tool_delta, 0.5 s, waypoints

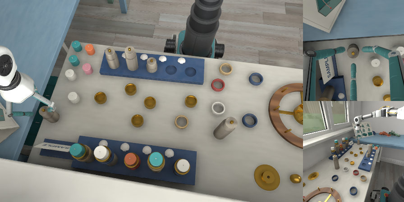R -394 667 260, -14 99 3, 68 7 73, 52, tips 0 -32 199, 28 16 199, -28 16 200. Base. Camera 779, -2 92 38, 100 3 0

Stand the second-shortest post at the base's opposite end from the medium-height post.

R495502533499499502494t500503500i497498500m503497500 B500500500
